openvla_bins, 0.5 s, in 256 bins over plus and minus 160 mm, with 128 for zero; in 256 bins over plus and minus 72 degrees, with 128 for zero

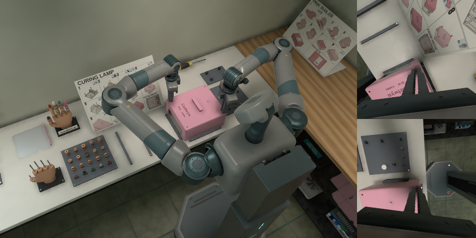R 236 -47 1670, -4 57 82, 25 80 -54, 7. L -42 -109 1700, -3 57 82, -19 -81 55, 8. Base. Camera 1464, 4 -57 -82

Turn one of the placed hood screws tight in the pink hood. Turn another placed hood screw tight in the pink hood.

128 128 128 124 187 213 0 128 128 128 125 186 213 0 128 128 128
